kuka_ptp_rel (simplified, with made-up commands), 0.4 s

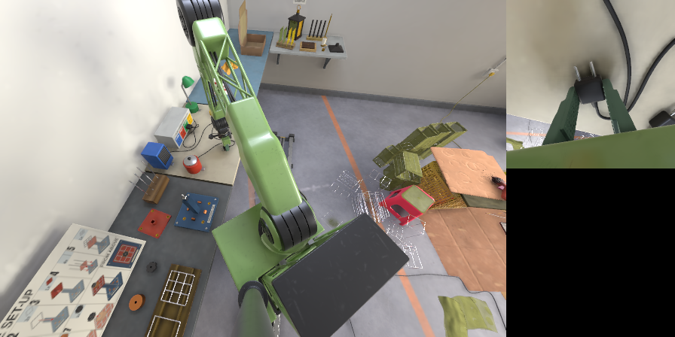R joints 5 59 121 -3 0 -85, 714 -57 6, -1 0 -100, 99 -12 -1, 36. Torso joints 816. Base. Camera -1 160 922, 45 -27 -85, -51 -86 0

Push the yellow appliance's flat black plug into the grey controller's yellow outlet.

PTP_REL {A1 -0.29, A2 -2.42, A3 -0.94, A4 2.69, A5 3.41, A6 0.72}
GRIP(0.4)
